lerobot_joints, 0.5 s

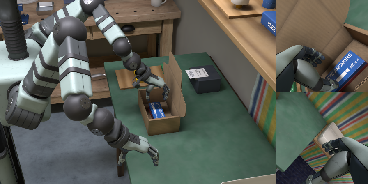R joints 148 -5 -75 124 -68 -10 -29, 383 -413 1058, 0 0 -100, 100 0 0, 81, tips 13 -10 103, 18 89 104, 3 90 105, -11 90 102. L joints 123 5 55 97 54 8 0, 547 10 946, 1 -1 -100, -100 3 -1, 54, tips 13 -6 105, 18 -73 105, 3 -72 105, -10 -73 102. Torso joints 703. Base. Camera 244 -1127 1835, 16 79 -59, 98 -19 0
{"right_j1.pos": 148.3, "right_j2.pos": -4.6, "right_j3.pos": -75.3, "right_j4.pos": 124.1, "right_j5.pos": -67.6, "right_j6.pos": -10.5, "right_j7.pos": -28.9, "right_grip.pos": 100, "right_thumb_x.pos": 12.5, "right_thumb_y.pos": -10.3, "right_thumb_z.pos": 103.3, "right_index_x.pos": 17.8, "right_index_y.pos": 89.0, "right_index_z.pos": 104.3, "right_middle_x.pos": 3.3, "right_middle_y.pos": 89.6, "right_middle_z.pos": 105.3, "right_ring_x.pos": -10.5, "right_ring_y.pos": 89.9, "right_ring_z.pos": 102.2, "left_j1.pos": 123.1, "left_j2.pos": 4.7, "left_j3.pos": 55.2, "left_j4.pos": 96.9, "left_j5.pos": 53.9, "left_j6.pos": 8.4, "left_j7.pos": -0.4, "left_grip.pos": 68, "left_thumb_x.pos": 13.0, "left_thumb_y.pos": -5.5, "left_thumb_z.pos": 104.7, "left_index_x.pos": 18.1, "left_index_y.pos": -72.7, "left_index_z.pos": 105.4, "left_middle_x.pos": 3.2, "left_middle_y.pos": -72.4, "left_middle_z.pos": 105.5, "left_ring_x.pos": -10.3, "left_ring_y.pos": -72.8, "left_ring_z.pos": 102.1, "t1.pos": 703.4, "forward.pos": 0.0, "left.pos": 0.0, "turn_left.pos": 0.0}

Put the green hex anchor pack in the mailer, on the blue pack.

{"right_j1.pos": 148.4, "right_j2.pos": -4.5, "right_j3.pos": -75.4, "right_j4.pos": 124.0, "right_j5.pos": -67.7, "right_j6.pos": -10.6, "right_j7.pos": -28.8, "right_grip.pos": 100, "right_thumb_x.pos": 12.5, "right_thumb_y.pos": -10.3, "right_thumb_z.pos": 103.3, "right_index_x.pos": 17.8, "right_index_y.pos": 89.0, "right_index_z.pos": 104.3, "right_middle_x.pos": 3.3, "right_middle_y.pos": 89.6, "right_middle_z.pos": 105.3, "right_ring_x.pos": -10.6, "right_ring_y.pos": 89.9, "right_ring_z.pos": 102.2, "left_j1.pos": 129.4, "left_j2.pos": 25.1, "left_j3.pos": 50.2, "left_j4.pos": 109.4, "left_j5.pos": 50.7, "left_j6.pos": 10.1, "left_j7.pos": -11.3, "left_grip.pos": 67, "left_thumb_x.pos": 12.9, "left_thumb_y.pos": -5.8, "left_thumb_z.pos": 104.7, "left_index_x.pos": 18.0, "left_index_y.pos": -72.9, "left_index_z.pos": 105.4, "left_middle_x.pos": 3.2, "left_middle_y.pos": -72.6, "left_middle_z.pos": 105.5, "left_ring_x.pos": -10.3, "left_ring_y.pos": -73.0, "left_ring_z.pos": 102.1, "t1.pos": 702.4, "forward.pos": -0.1, "left.pos": 0.0, "turn_left.pos": 0.0}
